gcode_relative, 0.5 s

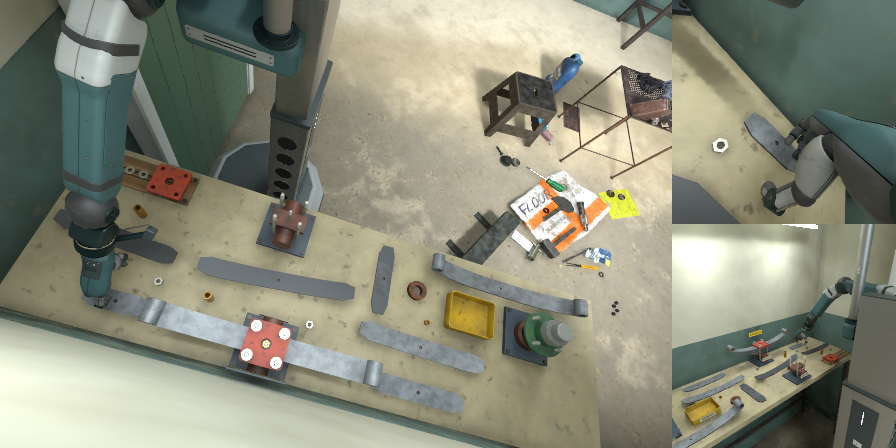R 135 663 41, 8 -13 -99, 0 99 -13, 42, tips 15 8 118, 15 86 119, 6 44 74. Base. Camera -218 740 866, -10 -41 -91, -95 -24 21

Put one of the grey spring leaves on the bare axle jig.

G91 G1 X-4.3 Y0.7 Z-25.1 A0.0 B0.0 C0.0 S42.4
